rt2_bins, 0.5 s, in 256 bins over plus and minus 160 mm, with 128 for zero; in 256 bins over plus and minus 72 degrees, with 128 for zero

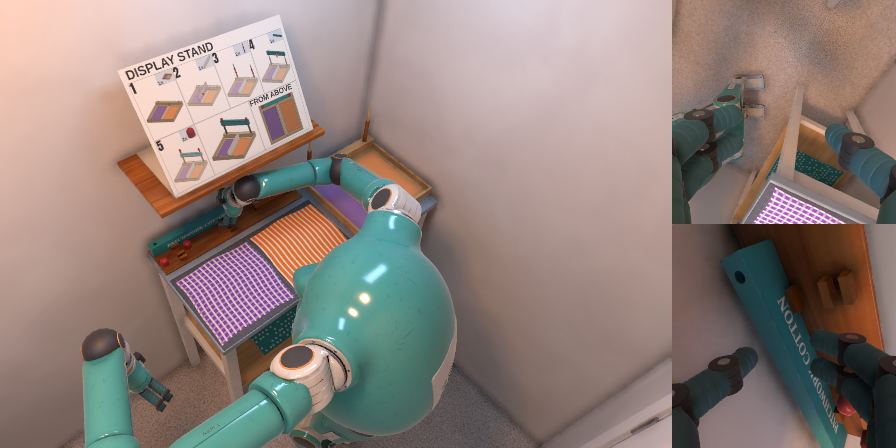R 554 -226 83, 53 -13 -84, -61 63 -48, 38, tips 0 -28 145, 12 27 147, -12 27 147. L 362 343 148, -14 -5 -99, 99 -1 -14, 60, tips 0 39 146, 12 -38 146, -12 -38 146. Base. Camera -100 565 1270, 21 -60 -77, -90 -42 8

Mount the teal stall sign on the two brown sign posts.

0 164 177 126 92 150 136 179 128 128 128 128 128 128 128 128 128 128 128 128 128 128 128 132 128 128 128 128 128 128 128 128 128 128 128 128
